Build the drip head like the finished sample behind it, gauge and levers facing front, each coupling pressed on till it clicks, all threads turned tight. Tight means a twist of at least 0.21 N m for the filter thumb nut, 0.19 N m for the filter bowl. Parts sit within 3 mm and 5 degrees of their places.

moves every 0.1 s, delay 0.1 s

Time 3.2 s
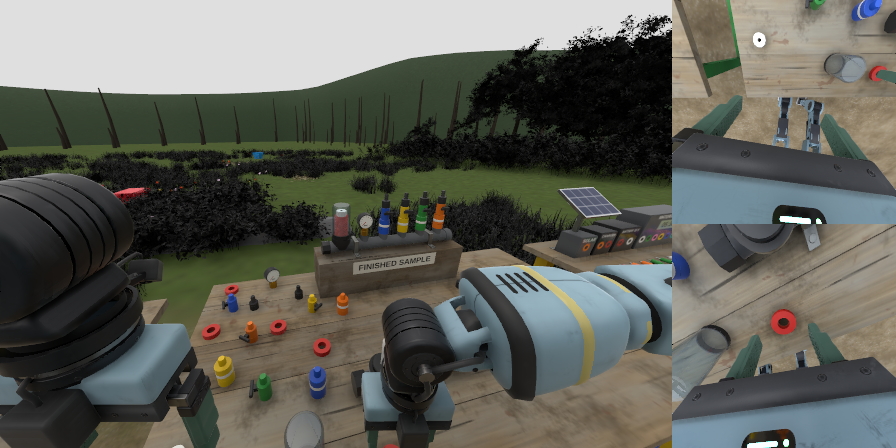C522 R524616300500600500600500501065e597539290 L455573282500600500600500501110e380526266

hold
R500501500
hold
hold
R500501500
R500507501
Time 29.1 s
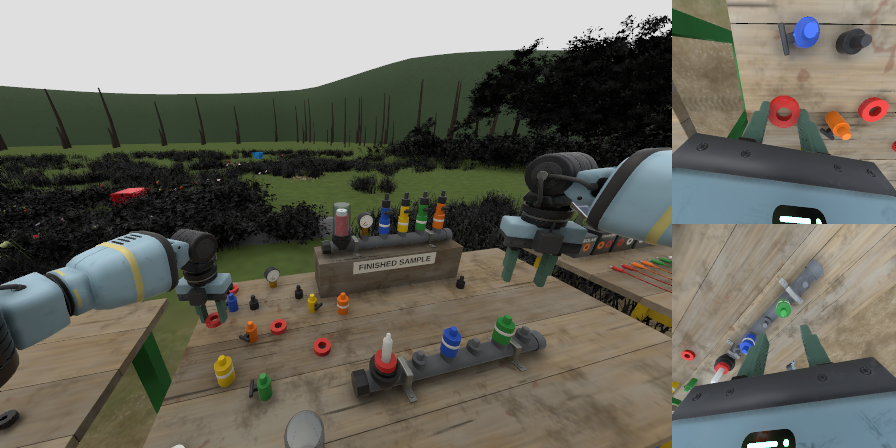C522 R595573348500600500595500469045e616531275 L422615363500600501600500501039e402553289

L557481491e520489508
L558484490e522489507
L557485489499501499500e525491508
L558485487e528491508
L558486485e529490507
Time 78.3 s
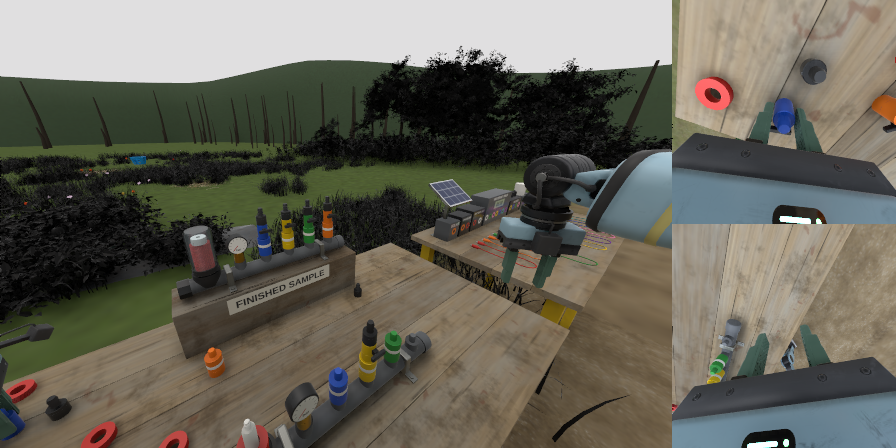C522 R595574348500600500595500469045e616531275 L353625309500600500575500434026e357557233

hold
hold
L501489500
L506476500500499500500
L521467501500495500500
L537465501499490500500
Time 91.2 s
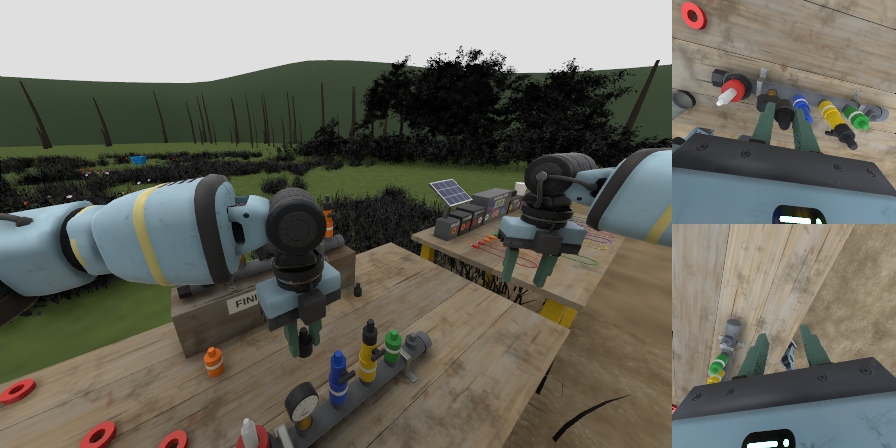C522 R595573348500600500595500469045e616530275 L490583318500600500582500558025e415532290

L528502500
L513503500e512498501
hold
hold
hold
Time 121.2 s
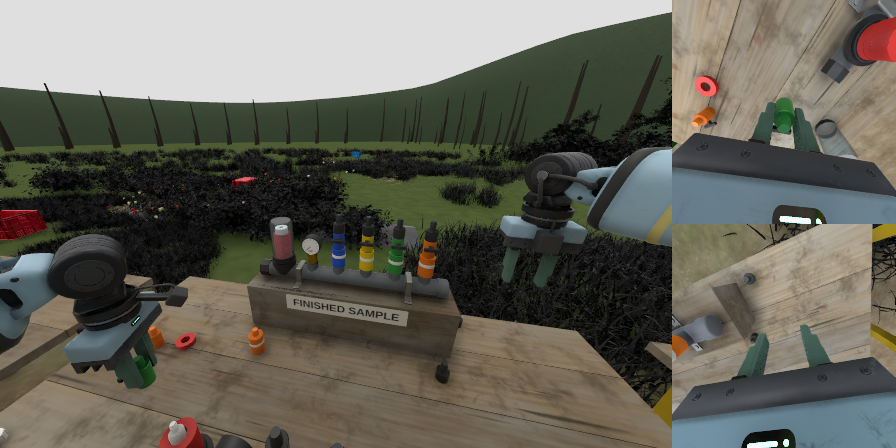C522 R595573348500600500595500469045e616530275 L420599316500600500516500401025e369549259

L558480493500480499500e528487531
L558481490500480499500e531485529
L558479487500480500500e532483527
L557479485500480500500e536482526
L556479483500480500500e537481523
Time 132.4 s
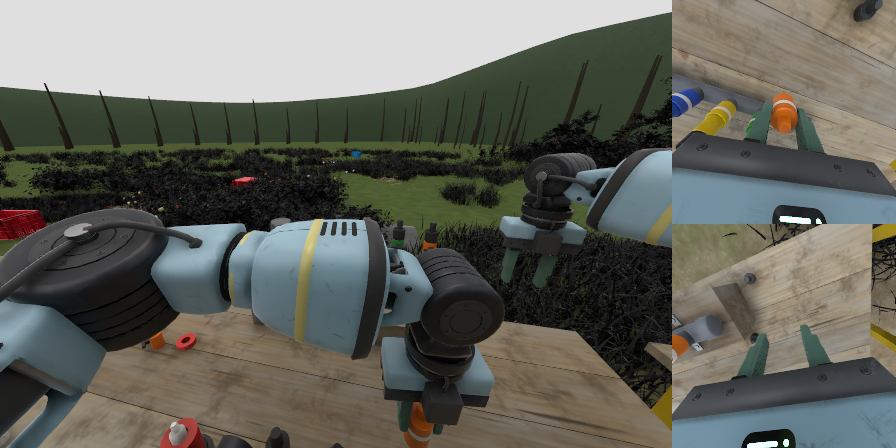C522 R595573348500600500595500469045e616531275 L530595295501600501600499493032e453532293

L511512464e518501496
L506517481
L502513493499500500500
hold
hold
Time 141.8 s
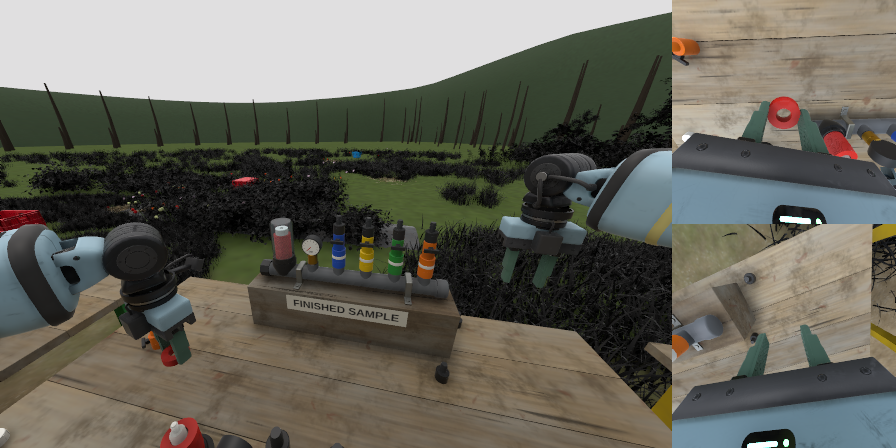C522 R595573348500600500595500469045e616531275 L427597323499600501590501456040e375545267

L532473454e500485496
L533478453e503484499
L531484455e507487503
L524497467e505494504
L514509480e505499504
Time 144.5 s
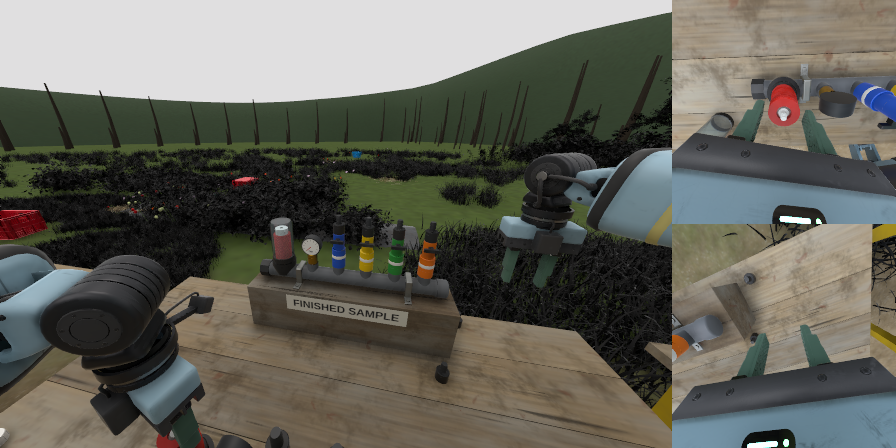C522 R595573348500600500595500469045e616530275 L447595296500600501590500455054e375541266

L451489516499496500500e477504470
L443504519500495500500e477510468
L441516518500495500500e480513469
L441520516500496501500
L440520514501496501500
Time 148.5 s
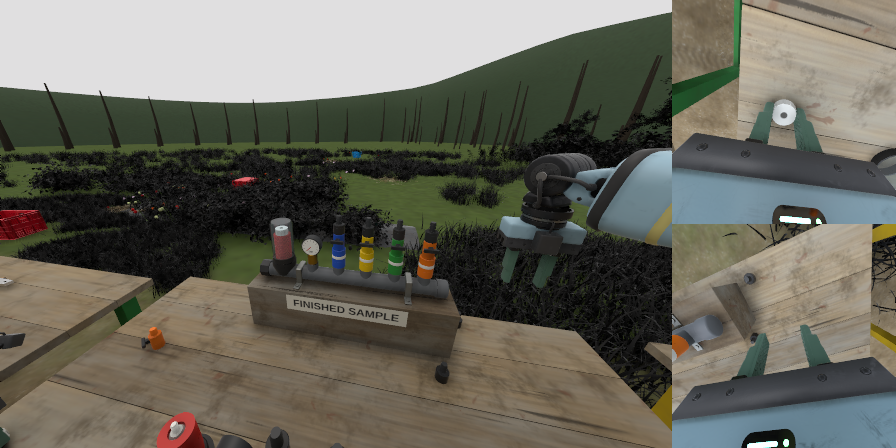C522 R595573348500600500595500469045e616531275 L351628304500600500598500480029e356558229

L508476501
L525469503
L543467506
L554470508
L559475508
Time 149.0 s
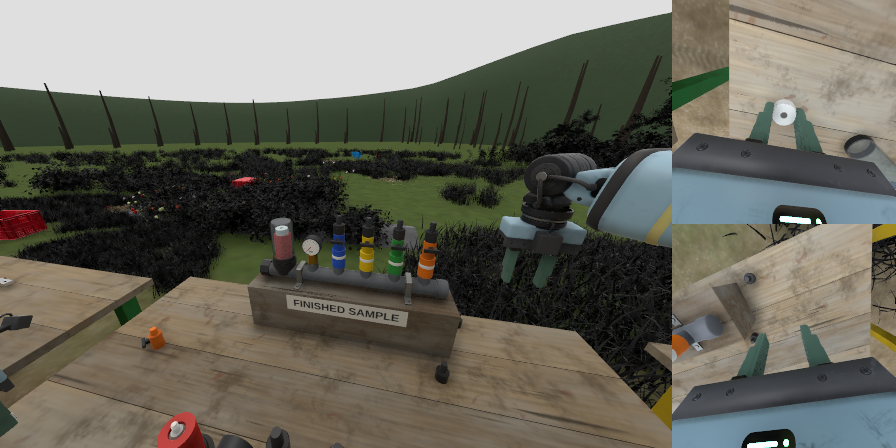C522 R595573348500600500595500469045e616531275 L361616306499600501598501480029e356556229

L561479505
L561479502e506492523
L562478500e508490525
L561478498e511491529
L561479495e512491530
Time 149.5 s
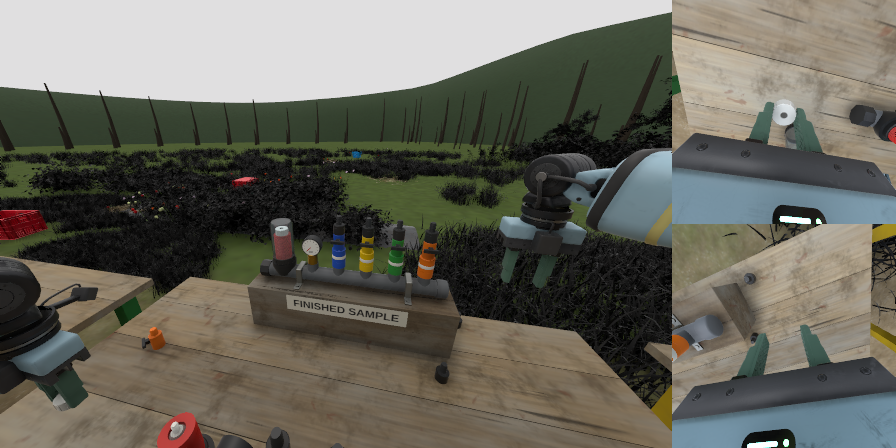C522 R595573348500600500595500469045e616531275 L394603309499600501598501480029e359553240

L561479492e515489531
L560479489499500500500e518488532
L560479487e521487534
L559481486e524485534
L556484486e525486532
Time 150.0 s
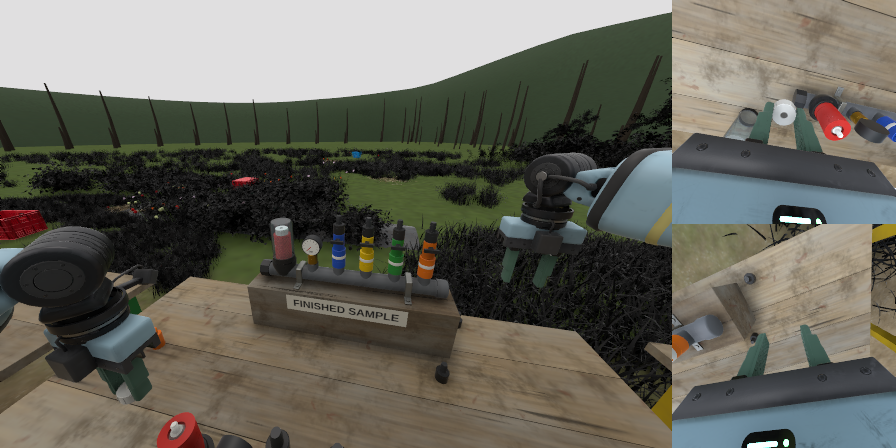C522 R595573348500600500595500469045e616531275 L428592305499600500598501480029e368547258

L543492488e522489525
L528501492
L514503496
hold
hold
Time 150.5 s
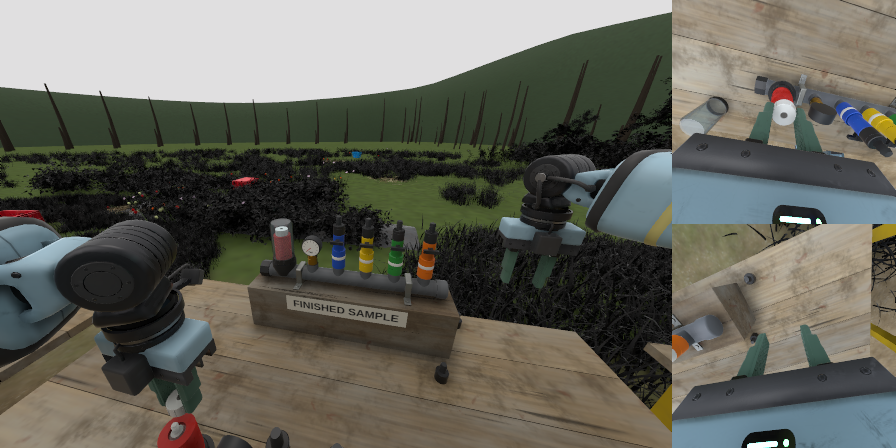C522 R595574348500600500595500469045e616531275 L448589300499600500598501480029e378542270

hold
hold
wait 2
L499502496
L497503492
L497503491
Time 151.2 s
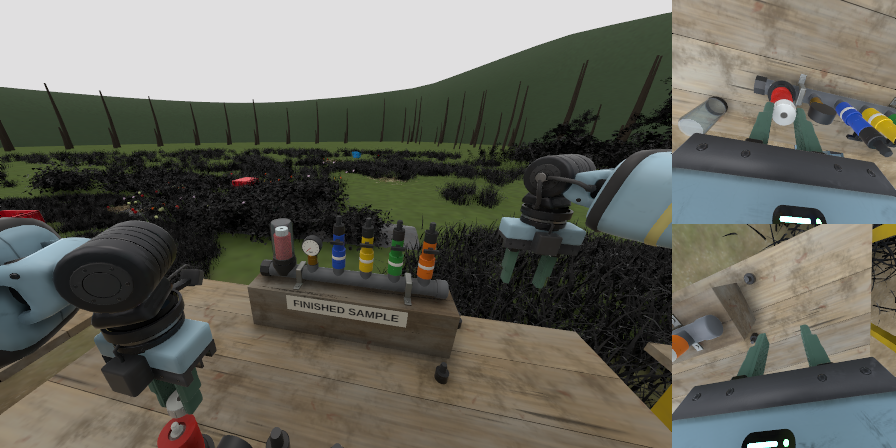C522 R595574348500600500595500469045e616531275 L448589299500600500598500480029e377543269

L497504491
L498507494
L499509498
L500510500
L500510500
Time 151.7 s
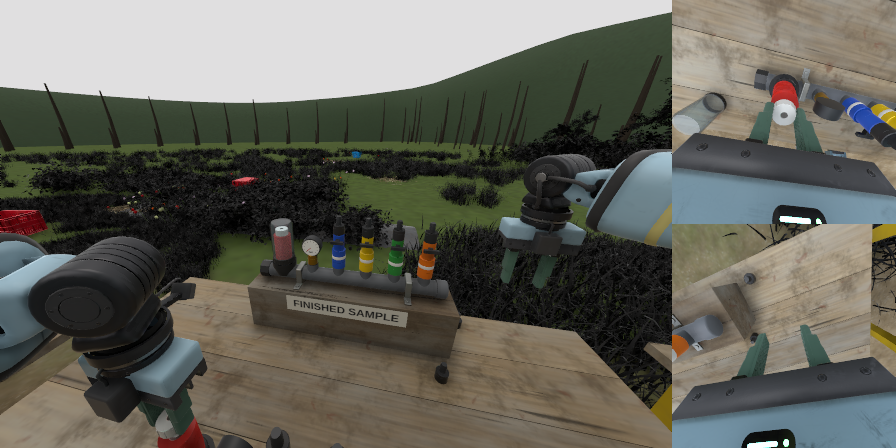C522 R595574348500600500595500469045e616531275 L447592296500600500598500480029e375544267

L500506500
L500503500
hold
hold
L500502500500524500500
L500501501500547500500e500503502
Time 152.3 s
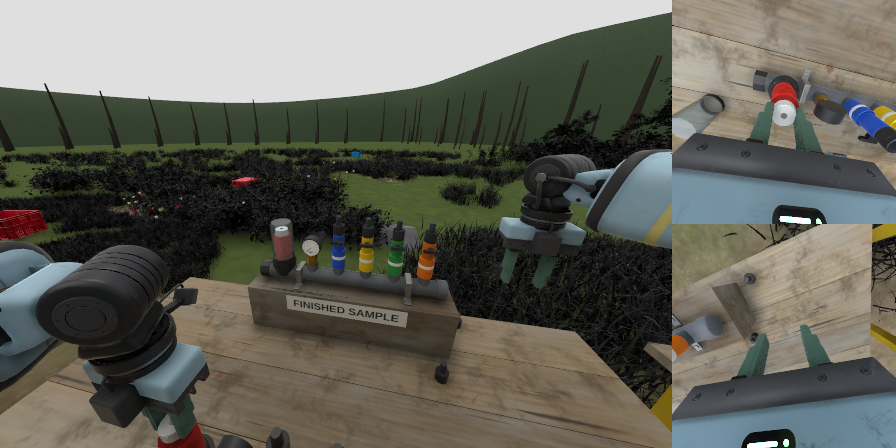C522 R595574348500600500595500469045e616531276 L447594296500600501598500480028e375545268

L500500501500557500500
L500500501500558500500e500502501
L500500501500557500500
L499500501501557500500
L499500501501557500500e500502500
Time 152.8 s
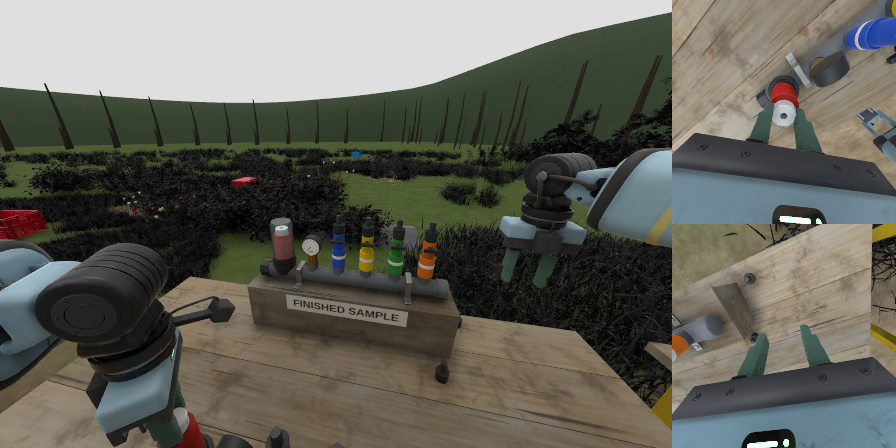C522 R595573348500600500595500469045e616531275 L447593296500600500538500407028e375547268

L499500501501557500500
L499500501501557500500
L499500501501557500500e500502500
L499500501501557500500
L499500502501557500500
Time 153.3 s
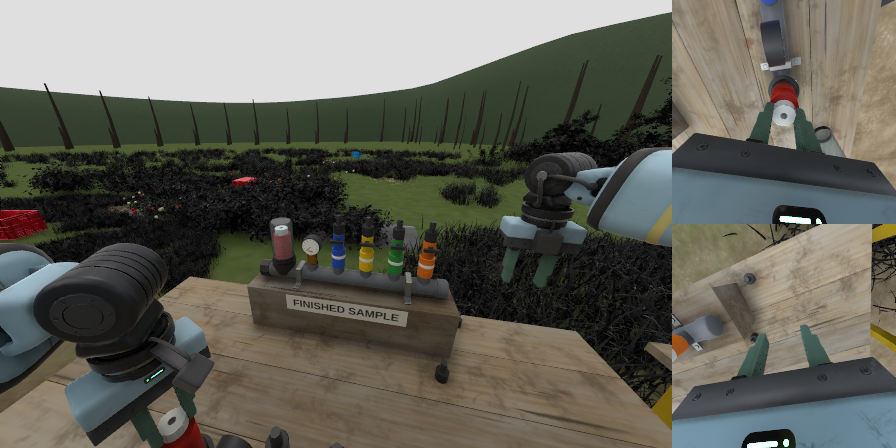C522 R595573348500600500595500469045e616530275 L447594295500600500437500422028e375549268

L499500502501557500500
L499500502501557499500e499502499
L500500502501556499500
L500500502501556499500
L500500502501555499500e500503500
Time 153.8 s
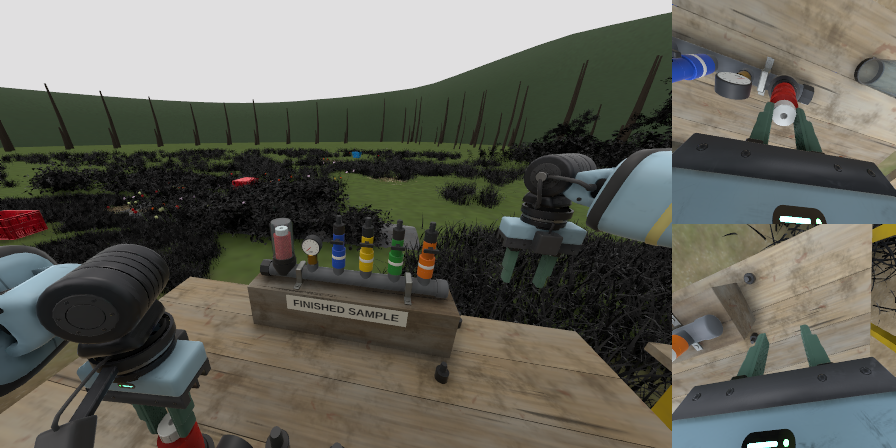C522 R595573348500600500595500469045e616531276 L447594296500600499402500518028e376551269

L500500502501550499500
L500500502500540499500
L500499502500522499500
L500497502
hold
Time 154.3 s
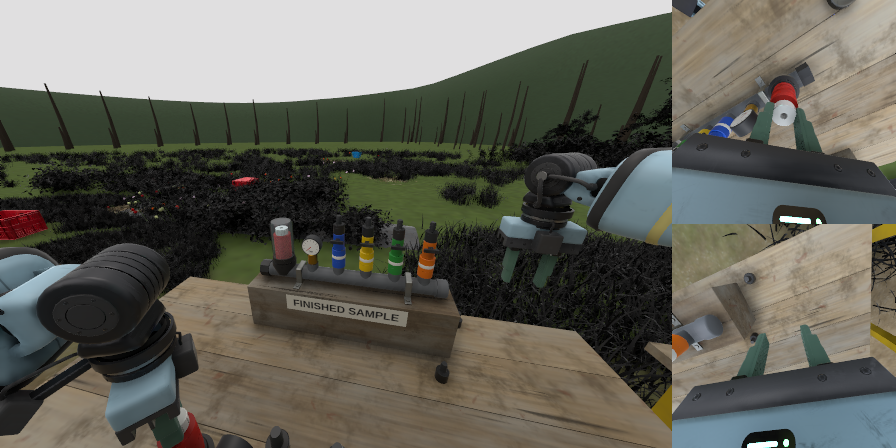C522 R595573348500600500595500469045e616531275 L446594296499600500443500582028e376552269

hold
L500497502500500499514
hold
hold
hold
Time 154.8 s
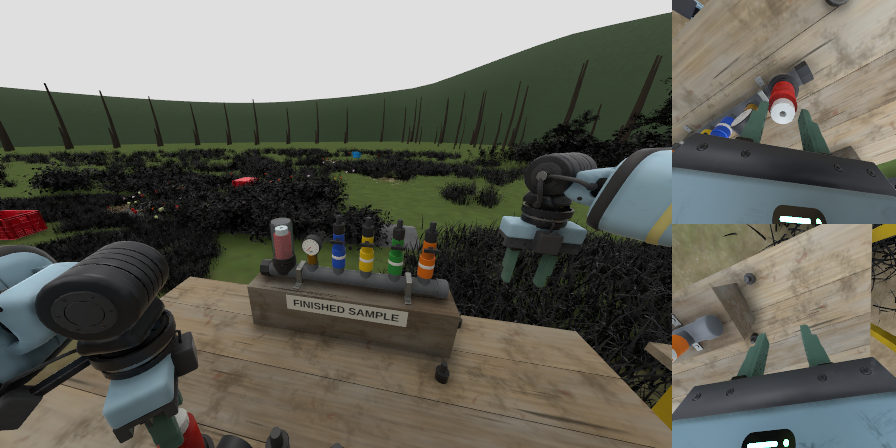C522 R595573348500600500595500469045e616530275 L446593296500600500444500583042e376552269

L500501500500492499500
L500502500500471500500e498496498
L501503499500452500500
L501501500500445500500
L500501500500444500500
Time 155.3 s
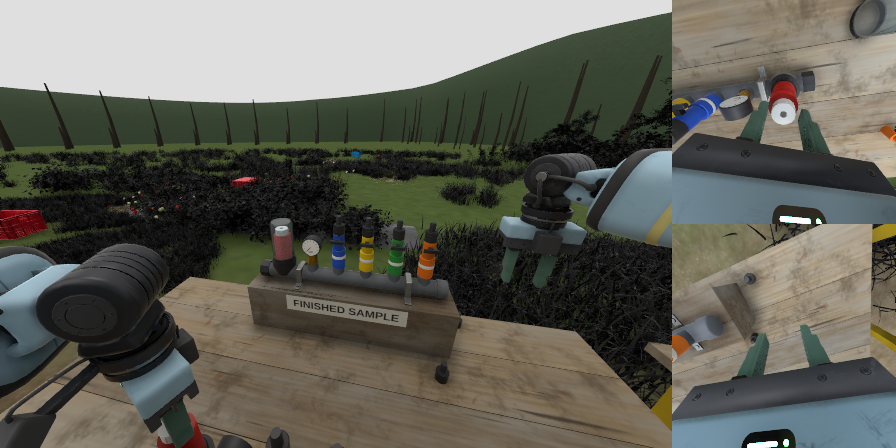C522 R595573348500600500595500469045e616531275 L447594296500600500411500546042e376551269

L500500500500443500500e500494499
L500500500500443500500
L500500500500443500500
L500500500500443500500
L500500500500443500500e499495499
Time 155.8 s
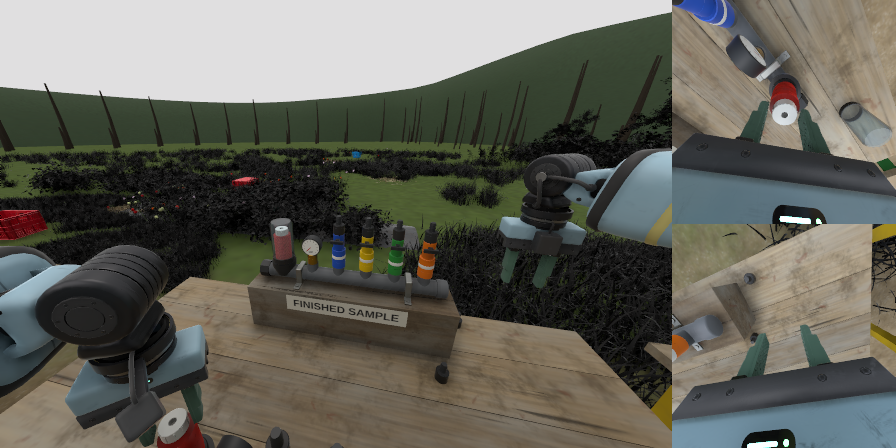C522 R595573348500600500595500469045e616531275 L447594296500600501417500444042e375550268

L500500500499443500500
L500500500499443500500
L500499500500443500500e499496499
L500500500500443500500
L500500500500443500500
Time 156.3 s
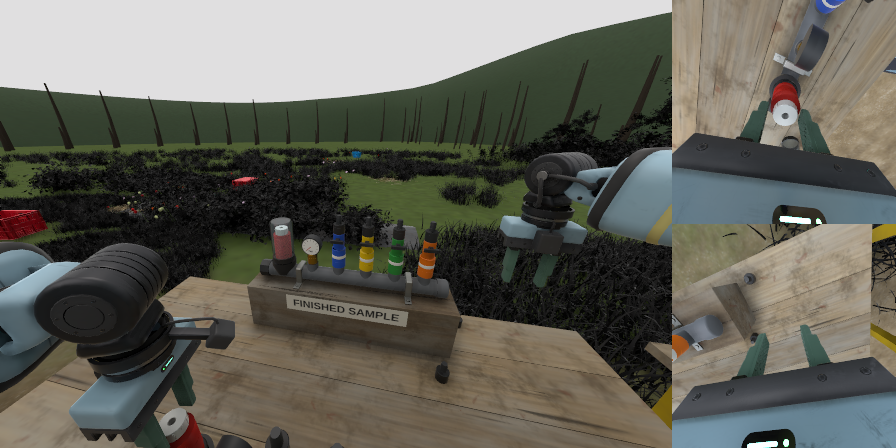C522 R595573348500600500595500469045e616530275 L447594296500600501509501400042e375548268

L500500500500443500500e500494500
L500500500500443500500
L500500499500443499500
L500500500500443499500e500496498
L500500500499443500500
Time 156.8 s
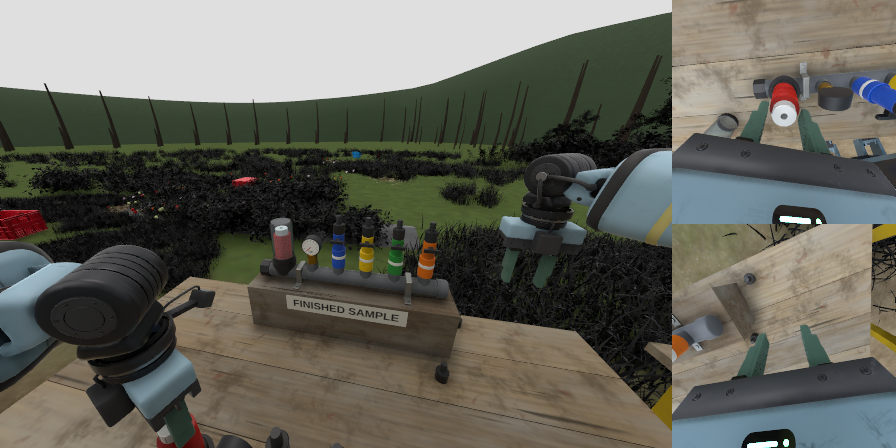C522 R595573348500600500595500469045e616531275 L447594296500600501592500460042e375546268

L500500500499442500500
L500500500500441500500e501494499
L500500500500440500500
L500500500500440500500
L500500500500440500500
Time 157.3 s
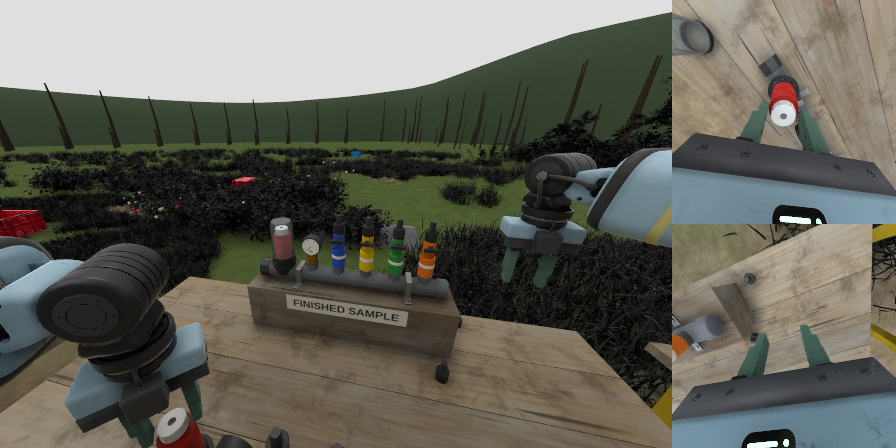C522 R595573348500600500595500469045e616530275 L447594296500600500577500564042e375543267

L500500500500447500500e499494498
L500500500500464500500
L500500500500481500481
L500500500500493500500
hold
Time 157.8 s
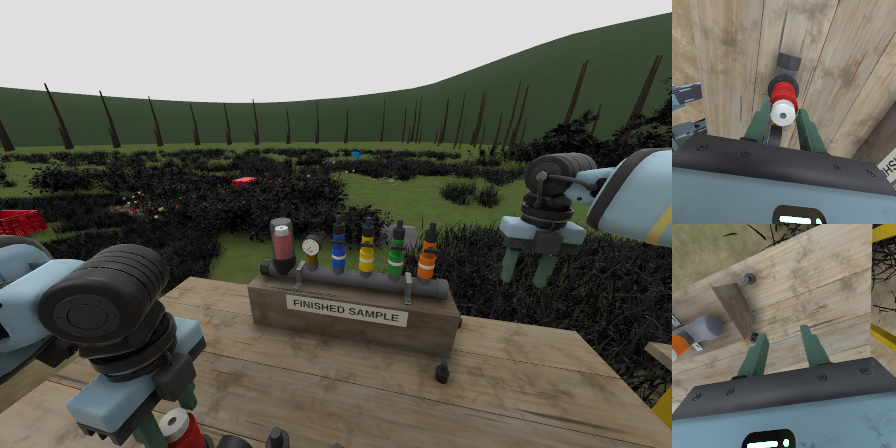C522 R595573348500600500595500469045e616531275 L447594296500600500519500598030e376541267

hold
L500500501500500500500
L500500501500500500494
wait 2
L500500501500525500500
L500500501500550500500
L500500501500560500500e500503501
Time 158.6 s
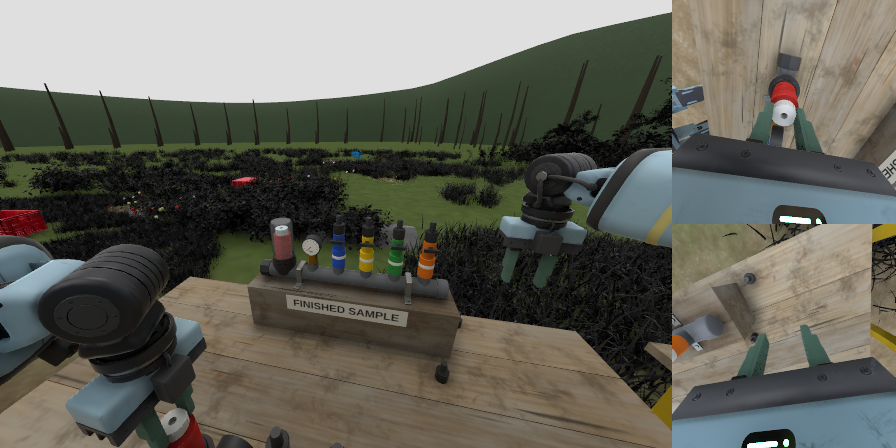C522 R595573348500600500595500469045e616531275 L447594296500600500531500595029e376542267

L500500501500561500500
L500500501500561500500
L500500501500560500500e498505500
L500500501500559500500
L500500501500558500500e498504500
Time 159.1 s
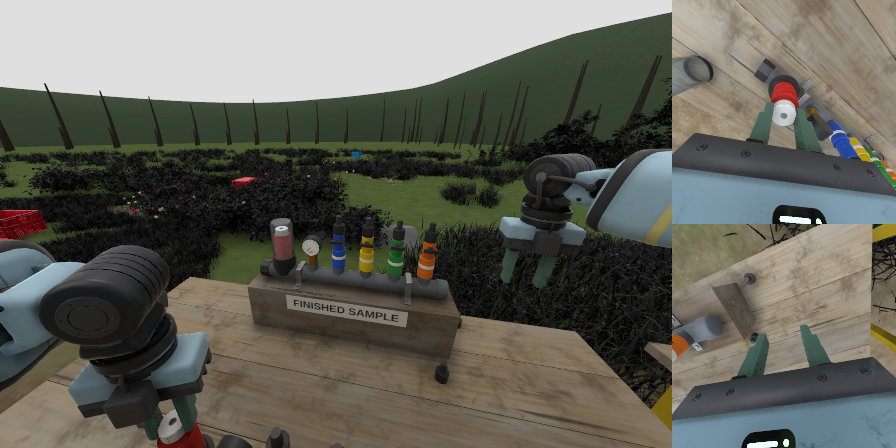C522 R595573348500600500595500469045e616531275 L447594296499600500599501514029e376544268

L500500501500558499500
L500500501500557500500e499502501
L500500501501557500500
L500500501501557499500
L500500501500557500500e499502500
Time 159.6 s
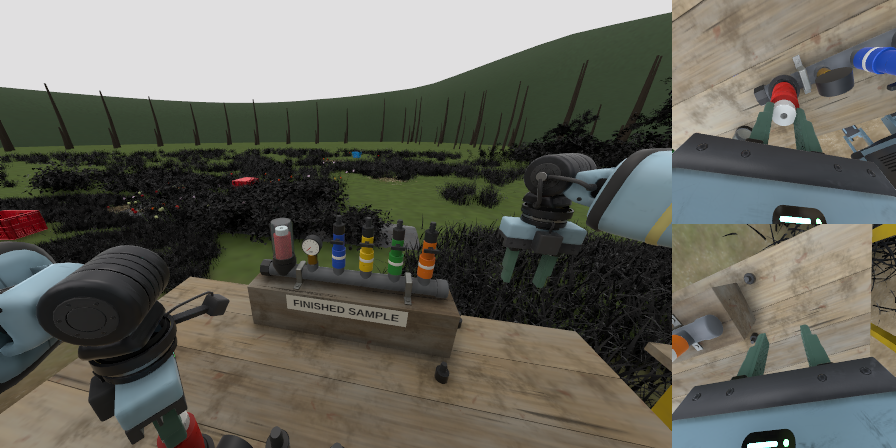C522 R595573348500600500595500469045e616531275 L447594296500600500559501419029e375546268

L500500501500557500500
L500500501500557499500
L500500501500557500500
L500500501500557500500e499502500
L500500501500556499500
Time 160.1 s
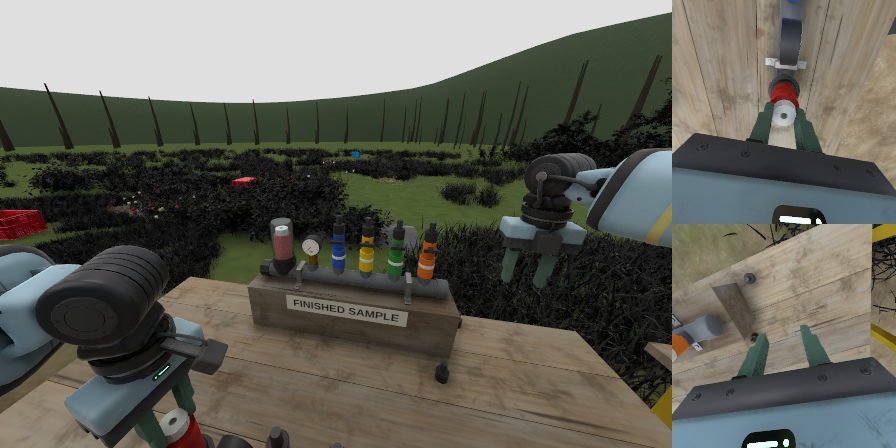C522 R595573348500600500595500469045e616531275 L447594296500600500457500410029e376549268

L500500501501557500500
L500500501501557500500e499504500
L500500501500557500500
L500500501500557500500e501501501
L500500501501558499500
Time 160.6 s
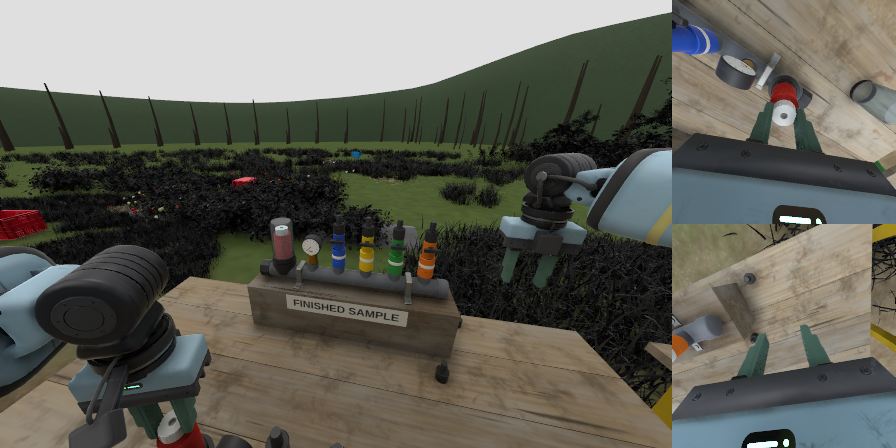C522 R595573348500600500595500469045e616531275 L447594295500600500400500493029e376551269

L500500501501558499500
L500500501500553500500e499502500
L500500501500537500500
L500500501500521499500
L500499501500509500500
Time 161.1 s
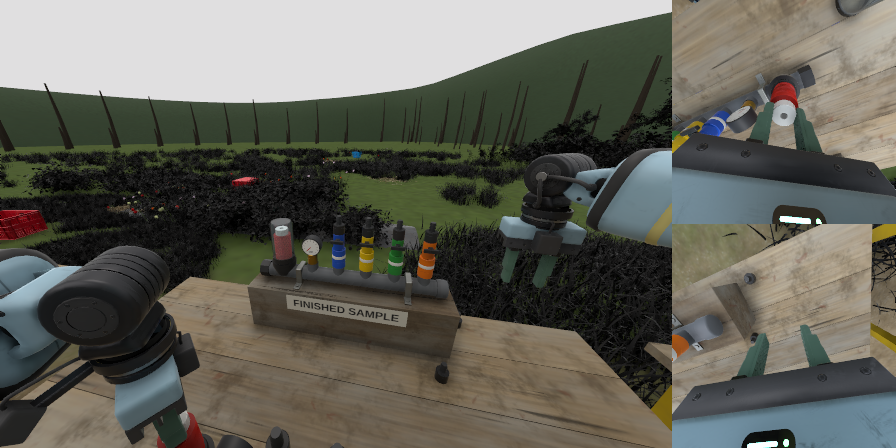C522 R595573348500600500595500469045e616531275 L447594296500600500436500577029e376552269

hold
hold
L500499501500499500514
hold
hold
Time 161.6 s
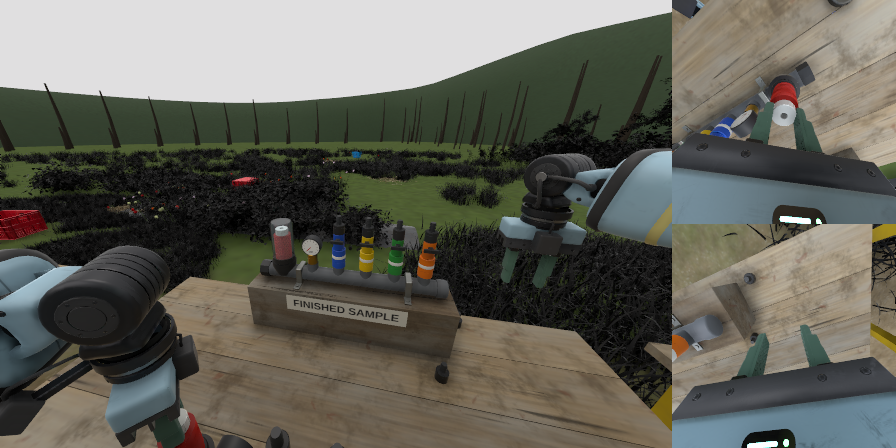C522 R595573348500600500595500469045e616531275 L447594296500600500443500582031e376552269

hold
L500501500500495500500
L500501500500474500500
L500500500500453500500
L500500500500445500500e498495498
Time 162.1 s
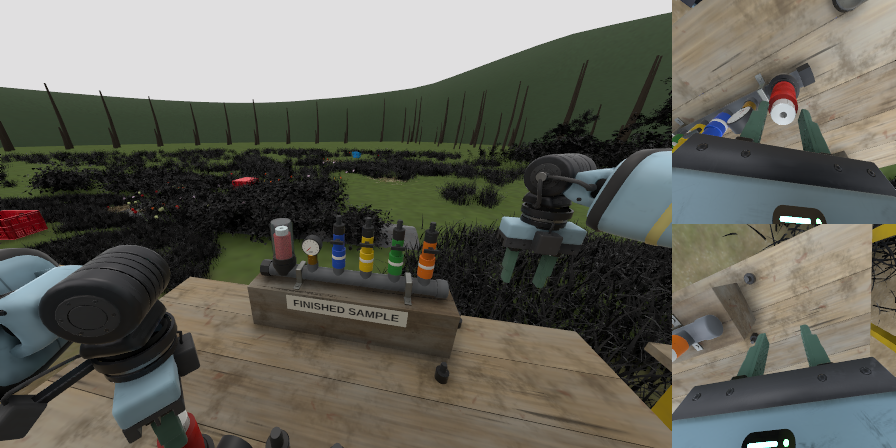C522 R595573348500600500595500469045e616531275 L447594296500600500430500571043e376552269

L500500500500444500500
L500500500500443500500
L500500500500443500500
L500500500500443500500e499496499
L500500500500443500500
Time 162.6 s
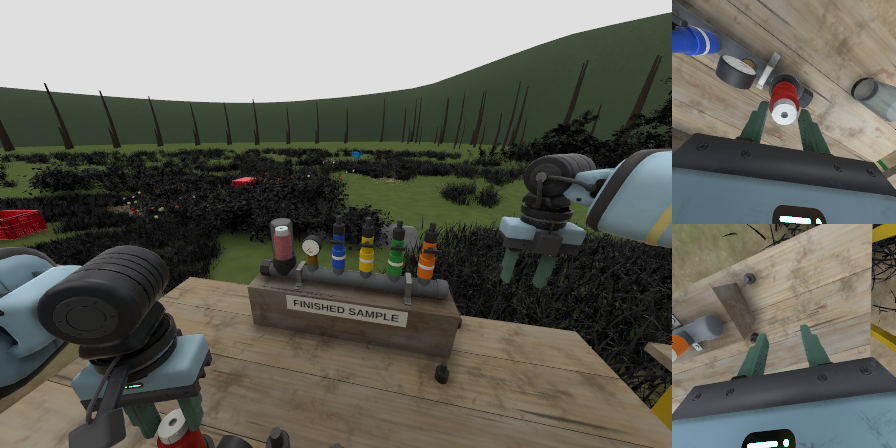C522 R595573348500600500595500469045e616531275 L447594296500600500403500474043e376551269

L500500500500443500500e500494499
L500500500500443500500
L500500500500443500500
L500500500499443500500
L500499500500443500500e499494499
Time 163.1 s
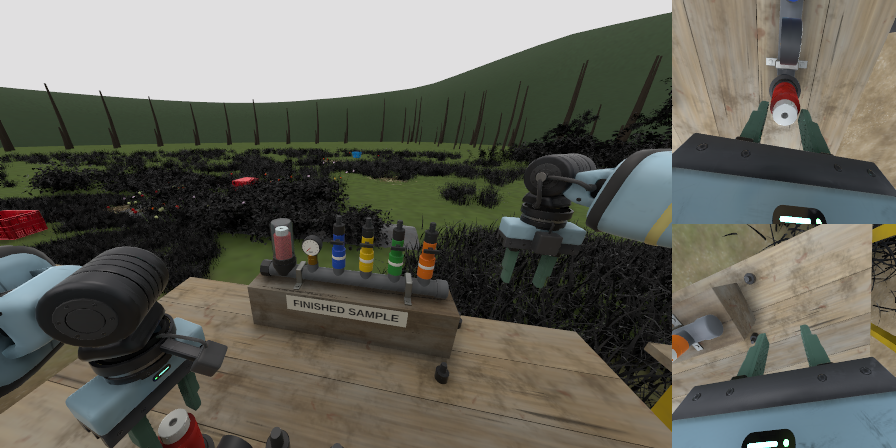C522 R595573348500600500595500469045e616531275 L447594296500600501476501403043e375549268

L500500500500443500500
L500500500500444499500
L500500500500443500500e499496500
L500500500499443500500
L500500500499444500500
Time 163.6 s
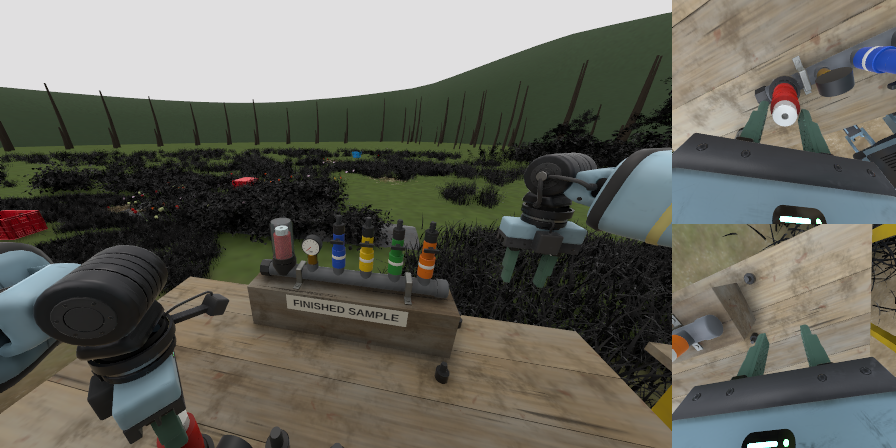C522 R595573348500600500595500469045e616531275 L447594296500600501574501432043e375546268

L500500500500443500500e499495498
L500500500500442500500
L500500499500440500500
L500500500500440500500e499494498
L500500500500441500500
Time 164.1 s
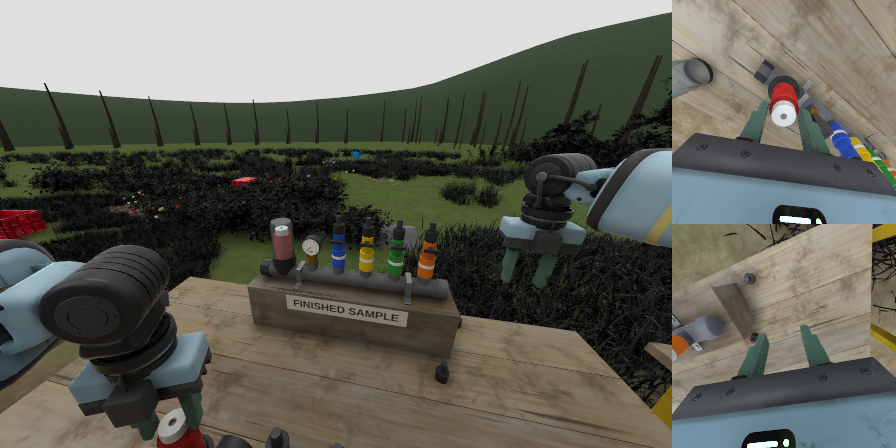C522 R595573348500600500595500469045e616531275 L447594296499600500594501534043e376544268

L500500500500440500500
L500500500500446500500
L500500500500462499500
L500500500500479499481
L500500500500492500500
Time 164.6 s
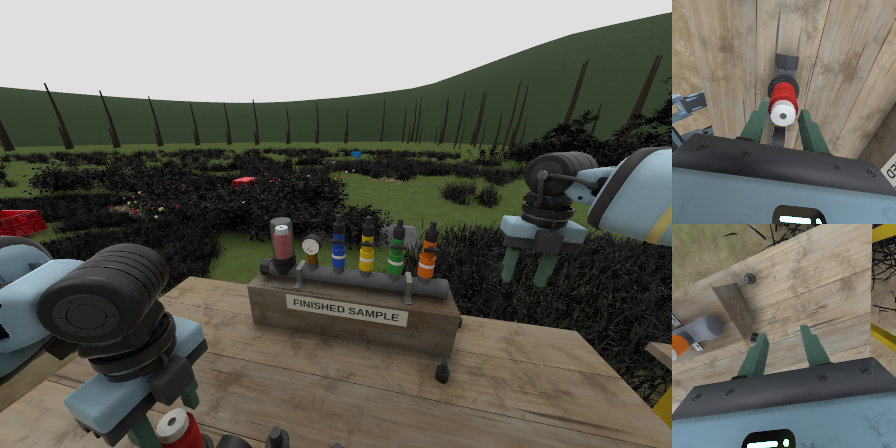C522 R595573348500600500595500469045e616530275 L447594296500600500525500597043e375542267

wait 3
L500500501500500500494
hold
hold
L501500501500525500500e501499501
L501500501501550500500
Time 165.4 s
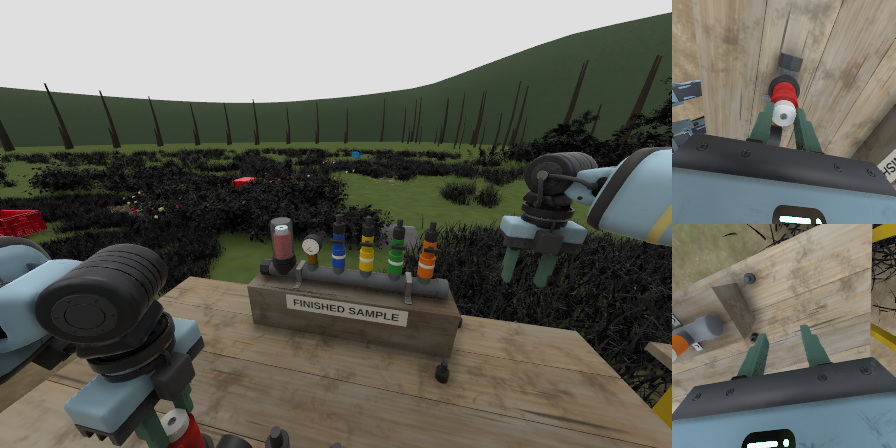C522 R595573348500600500595500469045e616530275 L446594296500600500517500599029e375542267

L500500501501560500500e501502501
L500500501501561500500
L500500501501560500500
L500500501501559500500e501503501
L500500501501558500500
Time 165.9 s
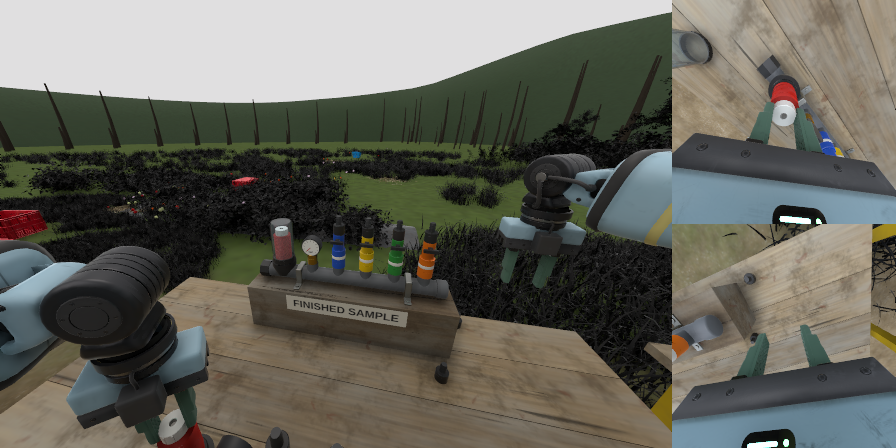C522 R595574348500600500595500469045e616531275 L446594296499600500594501535029e375545268

L500500501501558499500
L500500501501557499500e499504500
L500500501501557499500
L500500501500557499500
L499500501500557499500e499502499
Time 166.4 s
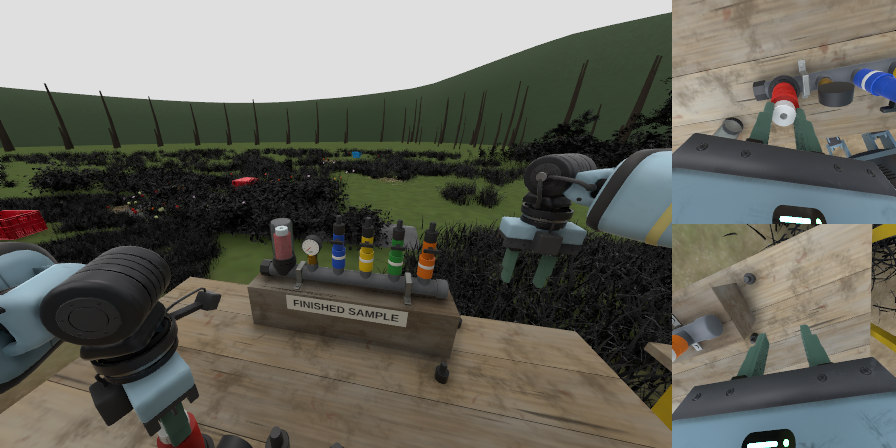C522 R595573348500600500595500469045e616531275 L447594296499600500575501434029e376546268

L499500501500557499500
L499500501500557499500
L499500501500557499500e499503499
L499500501500557499500
L499500502500556500500
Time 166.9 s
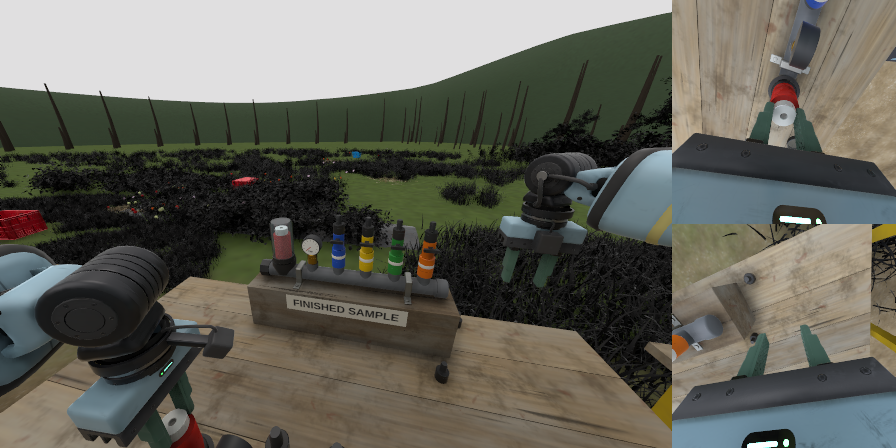C522 R595573348500600500595500469045e616530275 L447594296500600500478500403029e375548268

L499500502500557500500e499503500
L499500502500557500500
L499500502500556500500
L499500502500556500500e500501500
L500500502500557500500
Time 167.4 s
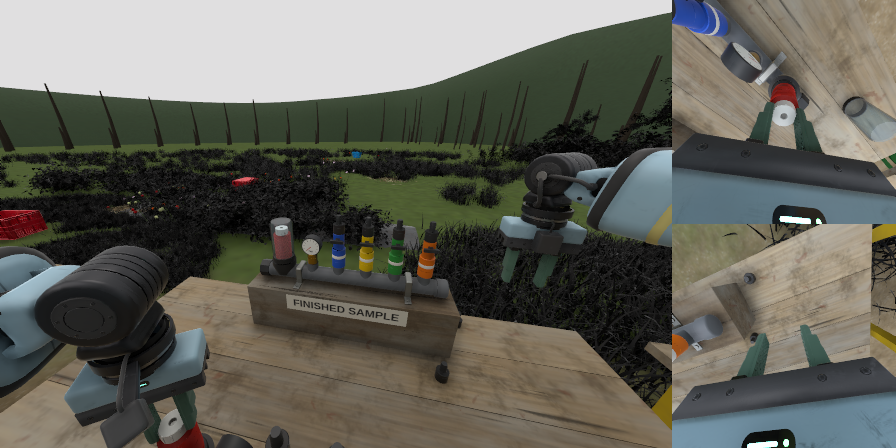C522 R595573348500600500595500469045e616530275 L447594295500600500404500472029e375550269

L500500502500557500500
L500500502501557500500
L500500502501553500500e499503500
L500500502500538500500
L500500502500522500500
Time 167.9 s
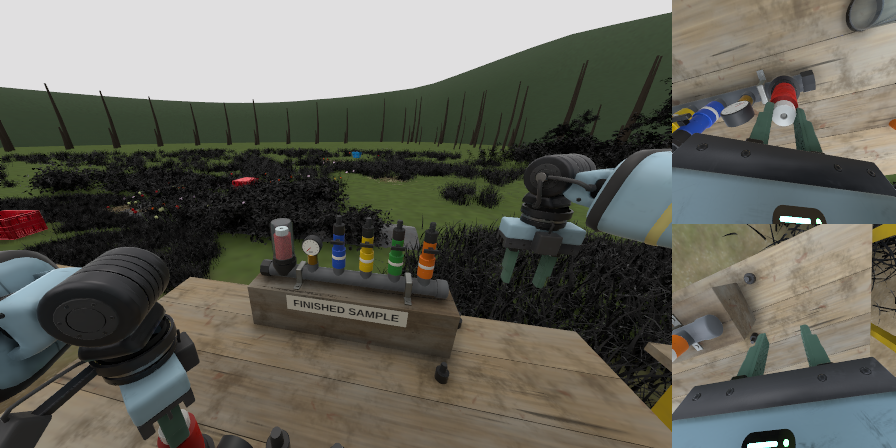C522 R595573348500600500595500469045e616531275 L447594295500600499427500569029e376552269

L501500502501509500500
hold
hold
L501500502500500500514
hold
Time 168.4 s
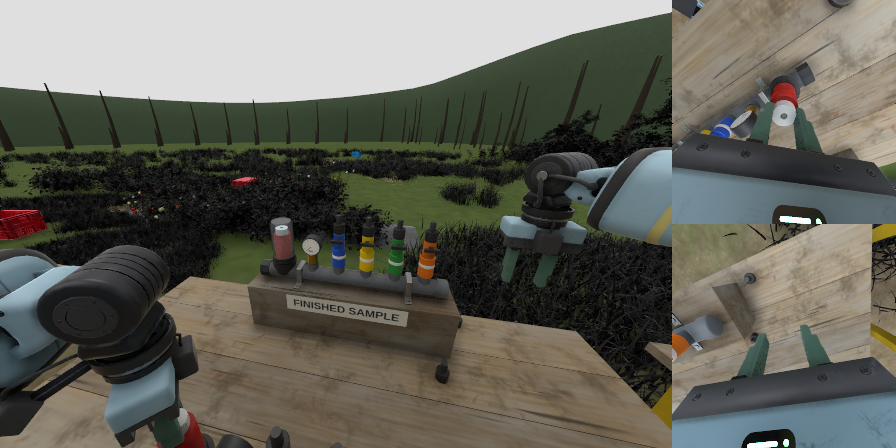C522 R595573348500600500595500469045e616530275 L447594295500600499443500582029e376552269

hold
L500500500
hold
L499500499500485500500
L500500500500462500500e498496498
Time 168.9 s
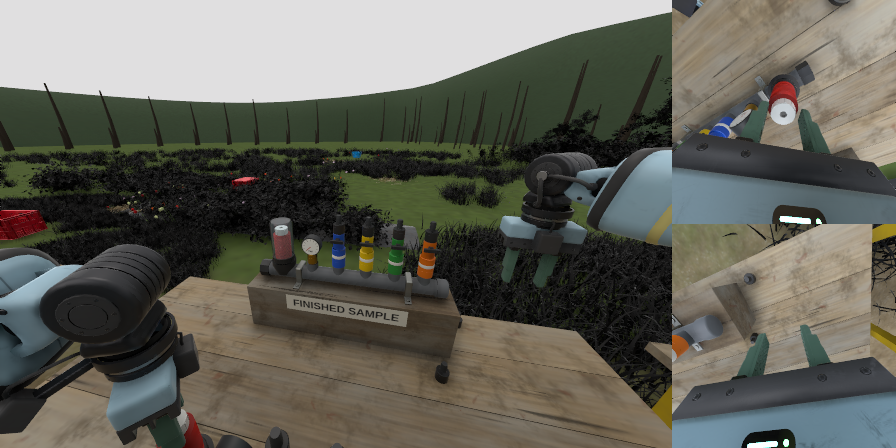C522 R595573348500600500595500469045e616530275 L447594296500600499443500582043e376552269

L500500500500447500500
L500500500500443500500
L500500500500443500500e498495498
L500500500500443500500
L500500500500443500500
